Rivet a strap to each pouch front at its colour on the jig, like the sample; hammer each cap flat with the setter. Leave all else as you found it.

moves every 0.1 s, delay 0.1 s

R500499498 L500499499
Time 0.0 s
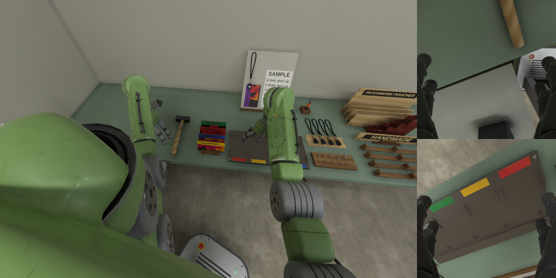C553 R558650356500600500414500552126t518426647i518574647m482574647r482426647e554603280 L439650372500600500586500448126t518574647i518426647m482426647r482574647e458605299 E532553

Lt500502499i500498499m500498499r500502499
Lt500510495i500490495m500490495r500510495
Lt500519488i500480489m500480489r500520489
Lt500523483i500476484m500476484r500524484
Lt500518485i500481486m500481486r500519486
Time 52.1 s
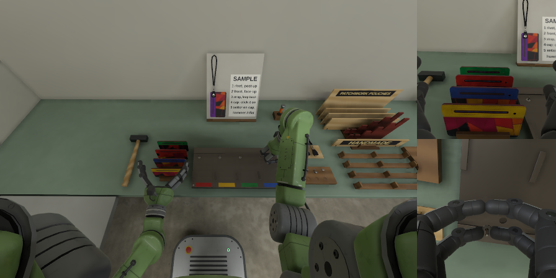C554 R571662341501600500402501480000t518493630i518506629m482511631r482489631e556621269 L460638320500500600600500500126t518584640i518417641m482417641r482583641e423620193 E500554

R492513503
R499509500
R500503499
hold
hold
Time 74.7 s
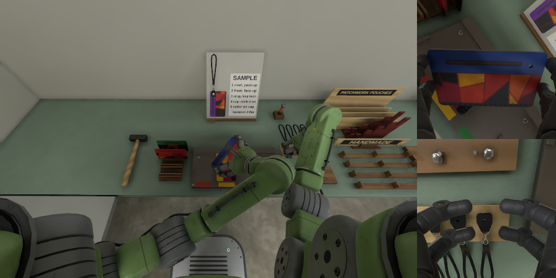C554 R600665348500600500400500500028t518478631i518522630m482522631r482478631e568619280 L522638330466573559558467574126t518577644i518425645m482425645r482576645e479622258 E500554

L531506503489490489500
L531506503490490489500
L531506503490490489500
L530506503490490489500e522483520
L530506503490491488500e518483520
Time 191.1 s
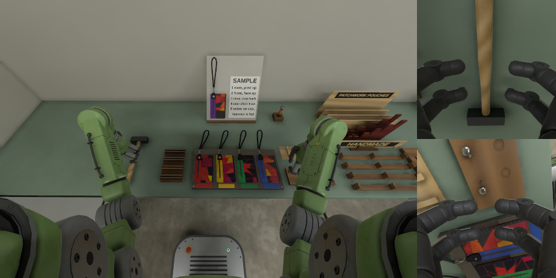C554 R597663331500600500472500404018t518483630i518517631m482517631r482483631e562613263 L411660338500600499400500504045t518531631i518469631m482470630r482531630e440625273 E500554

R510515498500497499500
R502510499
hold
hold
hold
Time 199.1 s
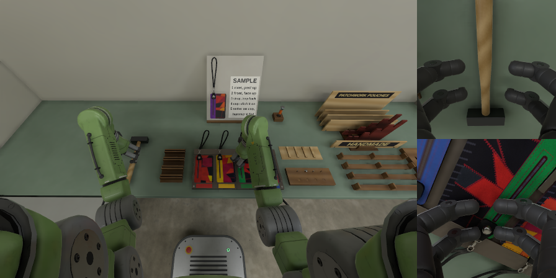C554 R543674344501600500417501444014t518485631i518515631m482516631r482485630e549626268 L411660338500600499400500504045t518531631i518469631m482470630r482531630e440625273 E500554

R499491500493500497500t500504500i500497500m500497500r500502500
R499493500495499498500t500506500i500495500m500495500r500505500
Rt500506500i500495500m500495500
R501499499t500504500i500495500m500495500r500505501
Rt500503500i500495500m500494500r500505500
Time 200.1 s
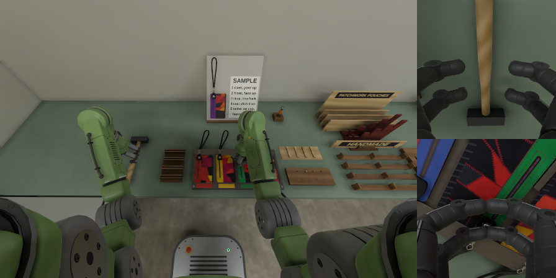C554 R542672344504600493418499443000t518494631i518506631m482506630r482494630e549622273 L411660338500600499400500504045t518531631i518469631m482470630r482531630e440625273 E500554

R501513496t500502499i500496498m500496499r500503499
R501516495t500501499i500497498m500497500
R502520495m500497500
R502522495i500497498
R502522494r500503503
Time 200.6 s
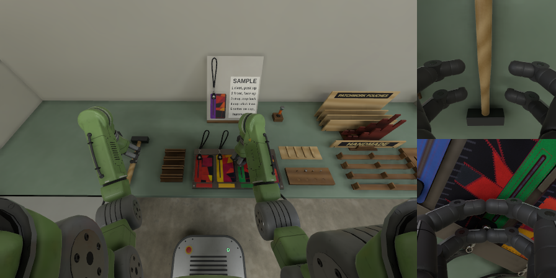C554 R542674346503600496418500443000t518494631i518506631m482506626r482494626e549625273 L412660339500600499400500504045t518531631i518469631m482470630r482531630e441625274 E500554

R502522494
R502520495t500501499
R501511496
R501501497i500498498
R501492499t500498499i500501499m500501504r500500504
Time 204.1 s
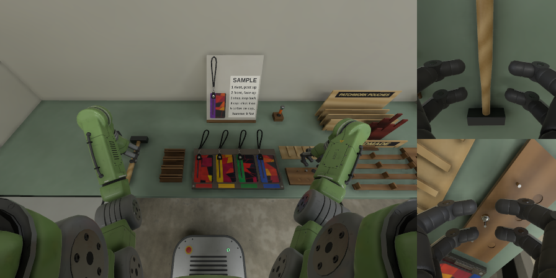C554 R617668334500600500559500419019t518483630i518517630m482517631r482483631e572610272 L411660338499600499400499504045t518531631i518469631m482470630r482531630e440624273 E500554

hold
hold
R500506501
R500514502
R500515501
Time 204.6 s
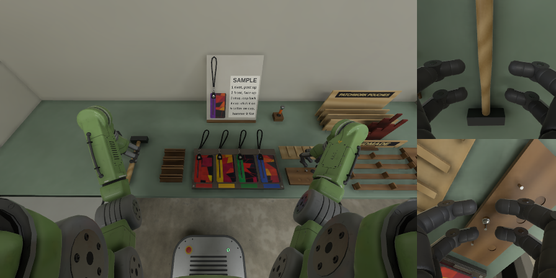C554 R617670335500600500559500419019t518483630i518517630m482517631r482483631e572611272 L411660338499600499400500504045t518531631i518469631m482470630r482531630e440624273 E500554

R500511500501500500500
R500506499
hold
hold
Rt500502500i500498500m500497500r500503500
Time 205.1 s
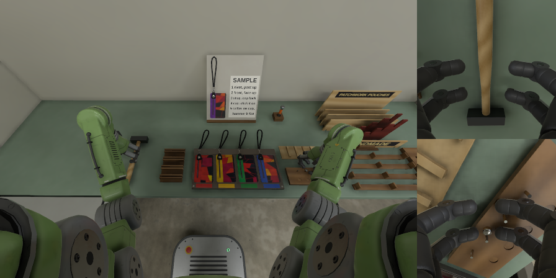C554 R617675335500600501559501419019t518483630i518517630m482517630r482483630e572613272 L411660338499600499400500504045t518531631i518469631m482470630r482531630e440624273 E500554

Rt500505500i500495500m500495500r500505500
hold
Rt500504500i500495500m500495500r500505500
Rt500503500i500495500m500495500r500505500
Rt500503500i500495500m500495500r500505500
Rt500503500i500495500m500501500r500499500
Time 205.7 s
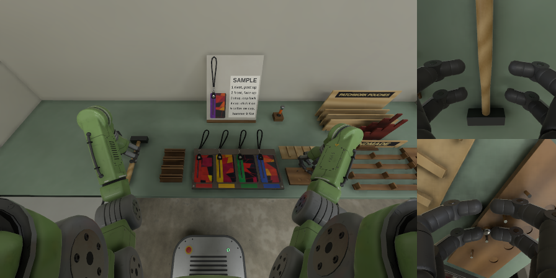C554 R617675335500600501559501419007t518489630i518511630m482512631r482488631e572613272 L411660338499600499400500504045t518531631i518469631m482470630r482531630e440624273 E500554

Rt500504500i500495500r500499499
Rt500504500i500496500m500501499
Rt500504500
Rt500500499i500498499m500498499r500502499
Rt500501499i500496498m500496499r500504499
Rm500496499r500504499
Rt500502499m500496499
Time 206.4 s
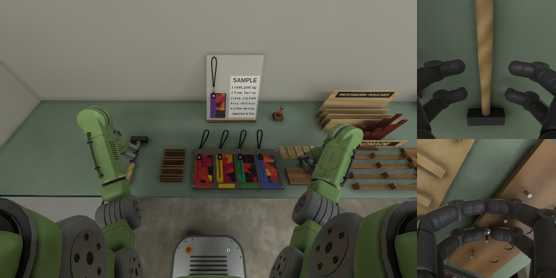C554 R617675335500600501559501419000t518492631i518505631m482512630r482488630e572613272 L411660338499600499400500504045t518531631i518469631m482470630r482531630e440624273 E500554

hold
R500498499
R500490499
R498480500500502500500
R489473502500510500500
R478474503500519500500
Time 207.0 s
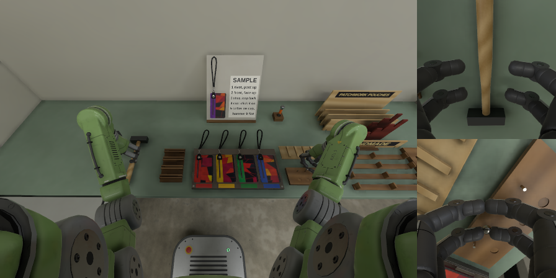C554 R616669335500600500556501417000t518492631i518505631m482511630r482489631e572611272 L411660338499600499400499504045t518531631i518469631m482470630r482531630e440624273 E500554

R468483504500528500500
R462492506500535500500
R459498507499538500500
R458499507499538501500
R459499507500538501500t500501499
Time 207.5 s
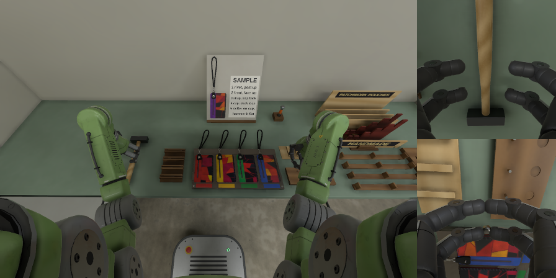C554 R597663338501600500500500400000t518492631i518505631m482511630r482489631e565613270 L411660338499600499400499504045t518531631i518469631m482470630r482531630e440624273 E500554

R459498507500538500500i500498499
R459498506500538500500
R459499506500537501500
R462501506500535501500
R467503506500531501500
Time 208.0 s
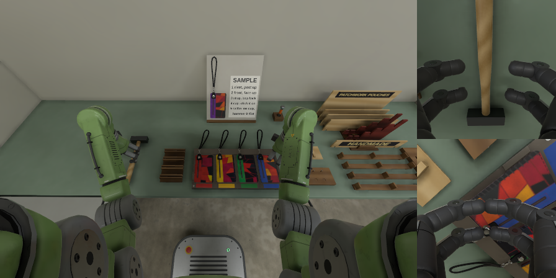C554 R575662342501600500435500424000t518492630i518505631m482511630r482489631e558618269 L411660338499600499400499504045t518531631i518469631m482470630r482531630e440624273 E500554

R479509503500520501500
R491513501500509501500
R498509500501503500500
hold
hold
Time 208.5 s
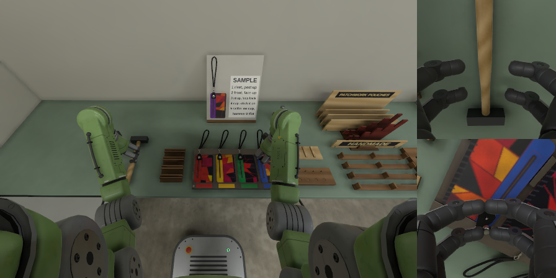C554 R567667344501600500417501444000t518492630i518505631m482511630r482489631e555622269 L411660338499600499400500504045t518531631i518469631m482470630r482531630e440624273 E500554

hold
hold
R500507499
R500513499
R500514499
R500511499
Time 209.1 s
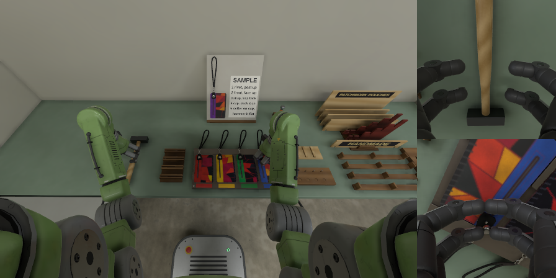C554 R567670344500600500418501443000t518492630i518505631m482511630r482489631e555624269 L411660338500600499400500504045t518531631i518469631m482470630r482531630e440624273 E500554

R500506499
hold
hold
hold
Rt500500499i500499499m500498499
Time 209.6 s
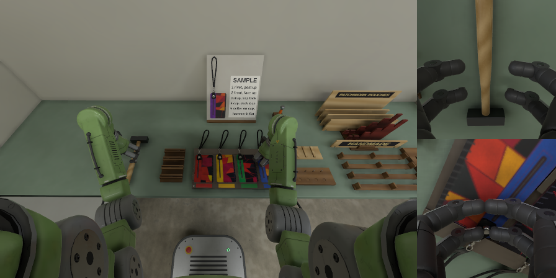C554 R567673344501600501418501443000t518492630i518505631m482511630r482489630e555625269 L411660338500600499400500504045t518531631i518469631m482470630r482531630e440624273 E500554

Rt500497499i500504499m500501499r500500499
Rt500493500i500509500m500504500r500497500
Ri500510501m500505501r500496501
Ri500507501m500504501r500496501
hold
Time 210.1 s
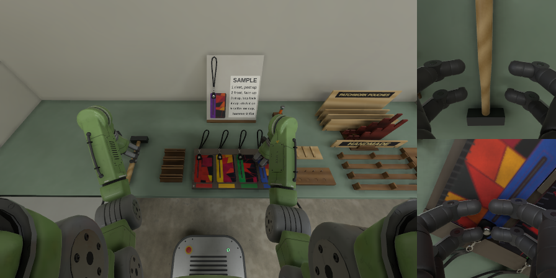C554 R567673344500600500418501443010t518486630i518512630m482514630r482487630e555625268 L411660338499600499400500504045t518531631i518469631m482470630r482531630e440624273 E500554

Rt500499500
hold
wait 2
R500495500496500498500
R500491501493501496500t500503500i500497500m500497500r500503500
R500493501495501497500t500505500i500495500m500495500r500505500
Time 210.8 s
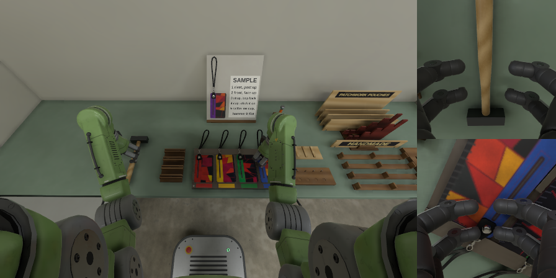C554 R567671344503600497418500443015t518485630i518515631m482515631r482485631e555624270 L411660338499600499400500504045t518531631i518469631m482470630r482531630e440624273 E500554

R500498500498500499500t500505500i500495500m500495500r500505500
R500499499t500504501i500495500m500495500r500505500
Rt500503501i500495500m500495500r500505500
Rt500503500i500495500m500495500r500505500
R500500499t500504500i500495500m500495500r500505500
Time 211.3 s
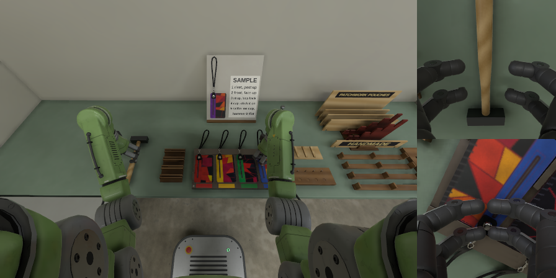C554 R567670344504600493417500444001t518491631i518508631m482508631r482492631e555622273 L411660338500600499400500504045t518531631i518469631m482470630r482531630e440624273 E500554

R500504499t500500499i500499499m500499499r500502499
R500508498t500506496i500490494m500490494r500510494
R500510497t500503498i500494497m500494497r500506497
R500513496t500505497i500492495m500492496r500508496
R501516496t500502499i500497498m500496499r500504499
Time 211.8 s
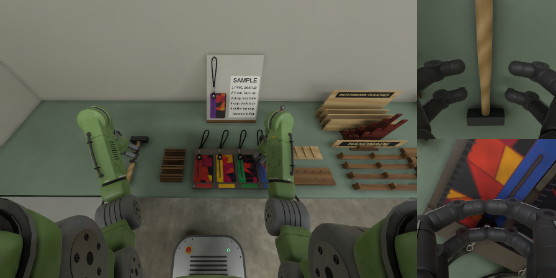C554 R567672345504600495417501444000t518493630i518505630m482506629r482494629e555623273 L411660338500600499400500504045t518531631i518469631m482470630r482531630e441624273 E500554

R500519495m500497500r500504500
R500521495t500501499r500503501
R500523495i500497498
Rr500504503
R500520495i500498499
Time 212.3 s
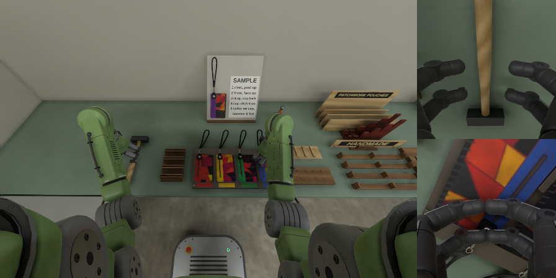C554 R567674346504600497417502444000t518493630i518505630m482506625r482493625e556625273 L412660339500600499400500504045t518531631i518469631m482470630r482531630e441624275 E500554

R501511496
R501501498t500501499
R501492499t500498500i500502500m500501504r500501504
R500485499t500493500i500508500m500507503r500494503
R500483499t500490500i500512500m500510501r500489501
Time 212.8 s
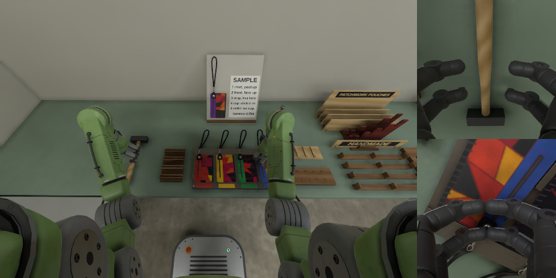C554 R567671344504600494417500444000t518491630i518506630m482507630r482493630e555623272 L411660338499600499400500503045t518531631i518469631m482470630r482531630e440624273 E500554

R500486498m500509500
Rt500496500m500506500
hold
Rt500501500
hold
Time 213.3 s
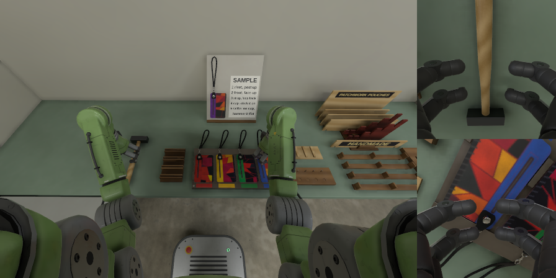C554 R567667344504600493417500444020t518482630i518517630m482517630r482483631e555620273 L411660338500600499400500503045t518531631i518469631m482470630r482531630e440624273 E500554

R500497499t500498500i500502500m500502500r500498500
R500489499t500492500i500508500m500508500r500492500
R501479500500498499500t500488502i500511500m500511500r500489500
R505473504502492494500t500491501
R507471508504486488500
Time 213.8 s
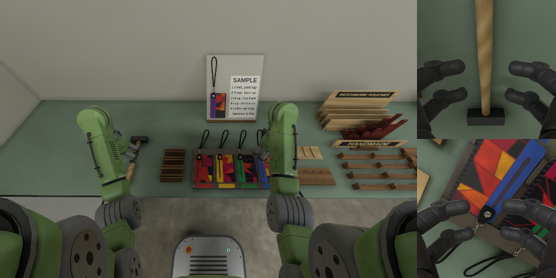C554 R567660345506600494419502442036t518474631i518526631m482525630r482475631e555617274 L411660338499600499400500504045t518531631i518469631m482470630r482531630e440624273 E500554

R509478511504482484500e493491499
R511487513505480483500t500500499r500499500e493499496
R511493513506479482500
R511495512506479482500
R512496512506479482500
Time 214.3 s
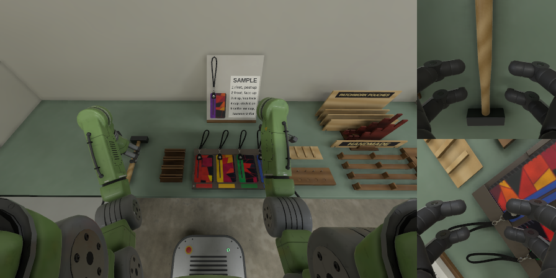C554 R573652352535593511449529419042t518471631i518529631m482529630r482471631e552615272 L411660338500600499400500504045t518531631i518469631m482470630r482531630e440624273 E500554

R512497513506479482500
R512498513506480482500
R512498513506480482500
R512499514506479482500
R512500514506479483500
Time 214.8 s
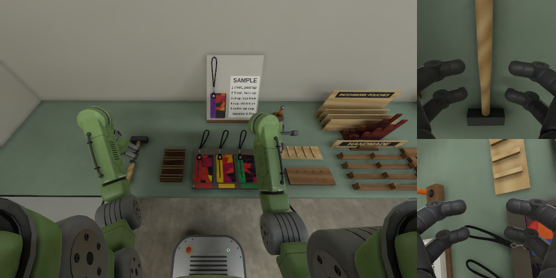C554 R580650361555575538497547412042t518471630i518529631m482529630r482471631e551622264 L411660338500600499400500504045t518531631i518469631m482470630r482531630e440624273 E500554

R513500515506479483500
R514501516506479482500
R514502516506479482500
R514503516506479482500
R514504517506479482500
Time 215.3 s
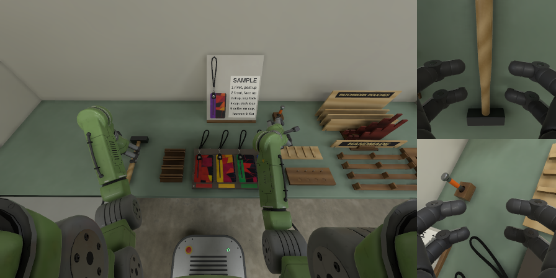C554 R587649371555551567546548426042t518471630i518529631m482529630r482471631e552629254 L411660338500600499400500504045t518531631i518469631m482470630r482531630e440624273 E500554

R514505518507478482500
R514506519506478483500
R514506518506480484500
R512503512505486488500
R508502506503492493500
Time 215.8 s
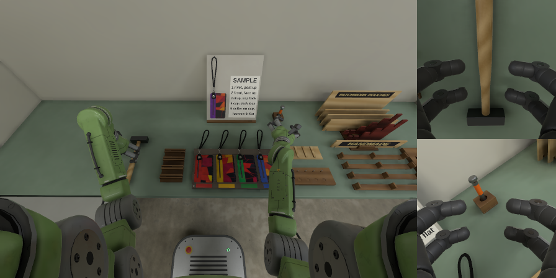C554 R593651382537528589583533455042t518471630i518529631m482529630r482471631e553632251 L411660338500600499400500504045t518531631i518469631m482470630r482531630e440624273 E500554

R505503506502494496500
R504502505501495496500
R506500504501496496500
R505501503502496496500
R504500502502494496500
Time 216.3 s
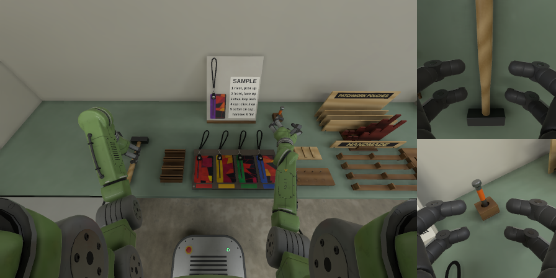C554 R596654386531521593589526464042t518471630i518529631m482529630r482471631e554631254 L411662338500600499400500504045t518531631i518469631m482470630r482531630e440627273 E500554

R503501502501493497500e510442522 Le500503501
R505504505502490494500
R508508513503485488500e517496525
R512506522504482485500e523510530
R511511526503482486500e525518533
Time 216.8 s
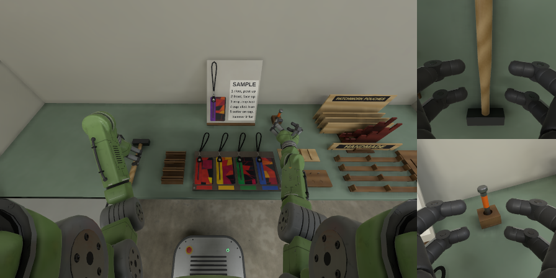C554 R599659391515513598598513483042t518471630i518529631m482529630r482471631e561614266 L411666338500600499400500504045t518531631i518469631m482470630r482531630e441630273 E500554

R509511528503486489500e523519532
R506511526502493494500e516519528
R502510524501497498500e510514523
R500510523
R500509521
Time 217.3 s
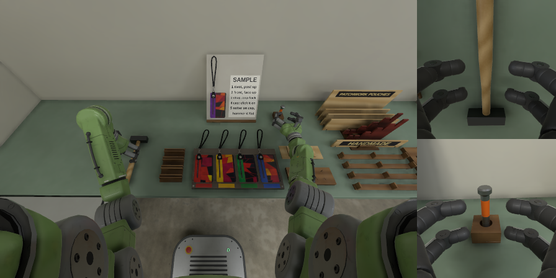C554 R601658406499507600600500501042t518471630i518529631m482529630r482471631e570617281 L411659338499600499400499504045t518531631i518469631m482470630r482531630e440623273 E500554

R499508518
R500506512
R500502505
hold
hold
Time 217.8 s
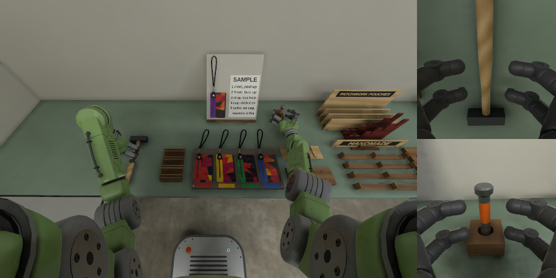C554 R601662413499508600600500501042t518471630i518529631m482529630r482471631e573618290 L411659338499600499400499504045t518531631i518469631m482470630r482531630e440623272 E500554

hold
hold
R499500504 L500508498500499500500
R499500509500501499500 L501518496500498500500e502508494
R499500510 L501522495
